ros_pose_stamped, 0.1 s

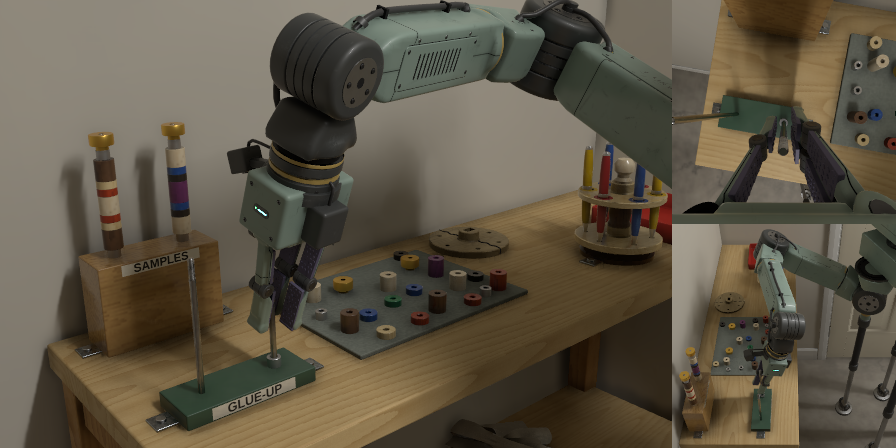R 679 135 77, 31 -8 -95, -26 -96 0, 18. Camera 314 702 374, 44 -85 -30, -89 -45 -2
pose: {position: {x: 0.6791, y: 0.1347, z: 0.0775}, orientation: {x: 0.978, y: -0.131, z: 0.162, w: 0.021}}
gripper: {position: 0.0179}

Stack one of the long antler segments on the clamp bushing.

pose: {position: {x: 0.6791, y: 0.1347, z: 0.0845}, orientation: {x: 0.978, y: -0.127, z: 0.162, w: 0.020}}
gripper: {position: 0.0259}
